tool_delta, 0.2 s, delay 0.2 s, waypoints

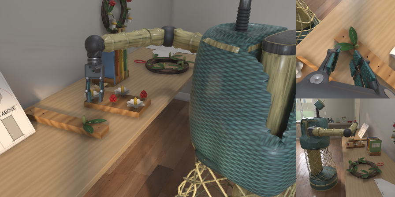R -222 553 1168, 1 93 -36, -100 1 -1, 38. Base. Camera 684, 1 43 90, 100 -2 0

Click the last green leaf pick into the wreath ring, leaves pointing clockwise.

R553542542504501488500 B500500500
